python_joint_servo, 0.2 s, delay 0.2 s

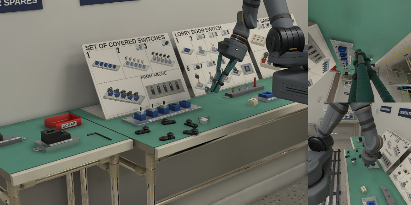R joints -67 92 27 130 35 47 -39, 412 169 82, 11 48 -87, -61 -66 -44, 6. Torso joints 720. Base. Camera -892 1603 601, 73 -63 -28, -66 -75 -2
arm.servo_j([-1.176, 1.601, 0.463, 2.266, 0.612, 0.828, -0.678])
arm.gripper.move(0.006)
torso.move(0.720)
base.move(0.000, 0.000, 0.000)

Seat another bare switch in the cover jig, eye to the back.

arm.servo_j([-1.046, 1.365, 0.602, 2.167, 0.742, 1.048, -0.116])
arm.gripper.move(0.000)
